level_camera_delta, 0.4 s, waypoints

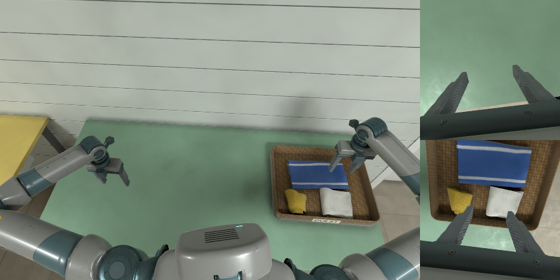R 520 953 531, 0 100 0, 99 0 -10, 70. L -424 1016 514, 0 100 0, 99 0 -11, 92. Base. Camera 1228, -1 81 58, 100 2 0

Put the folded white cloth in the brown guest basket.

done
